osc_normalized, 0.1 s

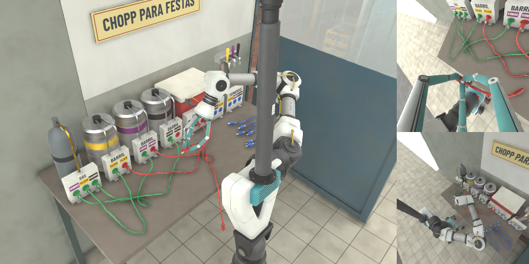R 403 -36 1078, 4 55 -84, -5 -84 -55, 12, tips 0 -17 198, 5 3 198, -13 6 199. Base. Camera -387 685 1973, 56 -56 -61, -70 -71 1

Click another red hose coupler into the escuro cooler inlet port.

[-0.009, 0.025, 0.037, -0.002, 0.011, -0.046, 1.00, 0.000, -0.007, 0.006, 0.000, 0.000, 0.000, 0.000, 0.000, 0.000, 0.000, 0.000, 0.000]
